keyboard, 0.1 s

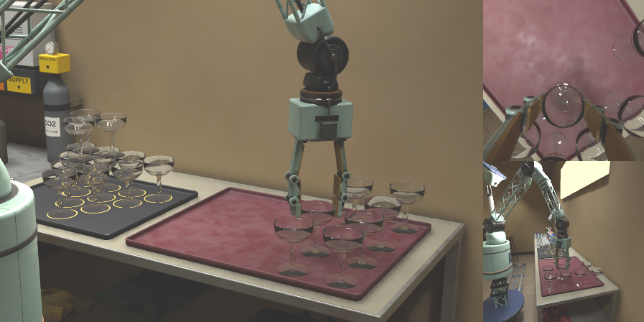R 169 565 1645, 0 100 0, 97 0 25, 81. Base. Camera 1459, 0 27 96, 100 -1 0

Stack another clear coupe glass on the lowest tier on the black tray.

> a1 r9 w1 x10
